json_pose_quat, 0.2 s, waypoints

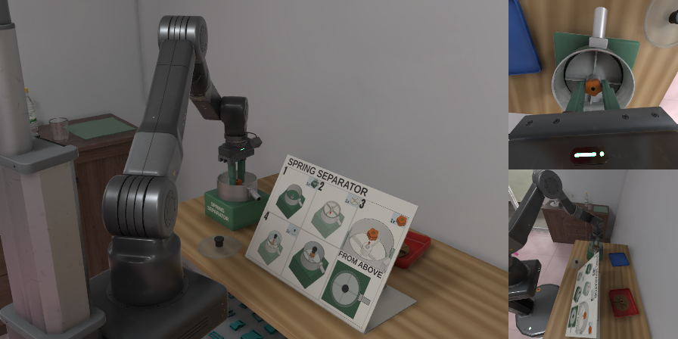R 631 231 126, 1 0 -100, -100 6 -1, 27. Base. Camera -568 -758 777, 74 57 -37, 61 -79 0
{"arm": {"position": [0.631, 0.231, 0.126], "rotation": [0.002, -0.687, 0.727, -0.003], "gripper": 0.027}, "base": [0.000, 0.000, 0.000]}

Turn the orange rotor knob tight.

{"arm": {"position": [0.631, 0.230, 0.126], "rotation": [0.000, -0.488, 0.873, 0.000], "gripper": 0.000}}
